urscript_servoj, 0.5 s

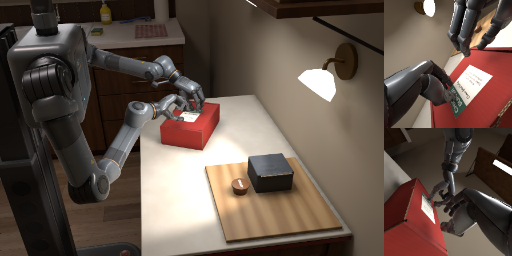R joints 10 18 -66 107 -53 -40 46, 452 139 134, 72 16 -67, 42 67 61, 25, tips 16 26 123, 25 67 125, 6 66 124, -13 41 67. L joints -5 64 -20 126 48 -35 -3, 519 237 107, 30 -6 -95, -70 66 -26, 16, tips 18 -29 125, 25 -61 125, 6 -61 125, -13 -40 67. Torso joints 707. Base. Camera 313 -1103 770, 12 86 -49, 99 -15 -3
servoj([0.1728, 0.3066, -1.1506, 1.8705, -0.9303, -0.7000, 0.7969]) # right
rq_move(190) # right
set_thumb([0.016, 0.026, 0.123]) # right
set_index([0.025, 0.067, 0.125]) # right
set_middle([0.006, 0.066, 0.124]) # right
set_ring([-0.013, 0.041, 0.067]) # right
servoj([-0.0802, 1.1158, -0.3446, 2.2008, 0.8357, -0.6047, -0.0449]) # left
rq_move(213) # left
set_thumb([0.018, -0.029, 0.125]) # left
set_index([0.025, -0.061, 0.125]) # left
set_middle([0.006, -0.061, 0.125]) # left
set_ring([-0.013, -0.040, 0.067]) # left
set_torso([0.707])
set_base([0.000, 0.000, 0.0000])

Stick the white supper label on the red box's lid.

servoj([0.1248, 0.2473, -1.1529, 2.0538, -0.7311, -1.0143, 0.6373]) # right
rq_move(166) # right
set_thumb([0.016, 0.020, 0.123]) # right
set_index([0.025, 0.073, 0.124]) # right
set_middle([0.006, 0.073, 0.124]) # right
servoj([-0.0964, 1.0339, -0.3915, 2.2266, 0.6961, -0.6377, 0.0059]) # left
rq_move(223) # left
set_thumb([0.017, -0.032, 0.124]) # left
set_index([0.025, -0.061, 0.124]) # left
set_middle([0.006, -0.062, 0.124]) # left
set_base([0.000, 0.000, 0.0012])
